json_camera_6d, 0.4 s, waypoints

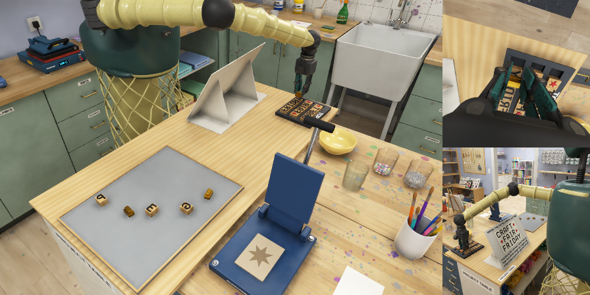R 382 -278 1468, 0 79 62, 76 40 -51, 25. Base. Camera 770, 0 -79 -62
{"arm": {"position": [0.382, -0.278, 1.468], "rotation": [0.650, -0.467, 0.599, 0.760, 0.402, -0.511], "gripper": 0.025}, "base": [0.000, 0.000, 0.000]}

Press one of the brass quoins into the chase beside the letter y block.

{"arm": {"position": [0.397, -0.283, 1.489], "rotation": [0.650, -0.467, 0.600, 0.760, 0.402, -0.511], "gripper": 0.016}, "base": [0.000, 0.000, 0.000]}
